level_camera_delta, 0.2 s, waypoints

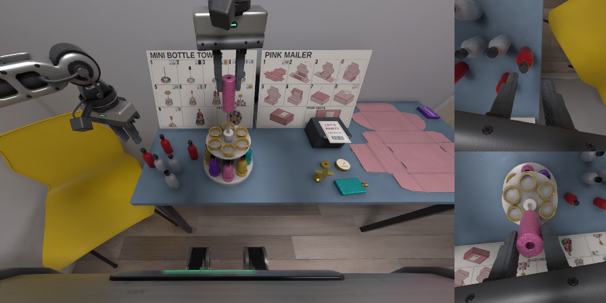R 3 172 315, 0 100 0, -99 0 -12, 29. L -290 339 309, 0 100 0, -97 0 22, 32. Base. Head 0 53. Camera 489, 0 80 61, 100 0 0

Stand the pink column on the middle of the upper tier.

R500505500501500500492 L500500500 B500500500
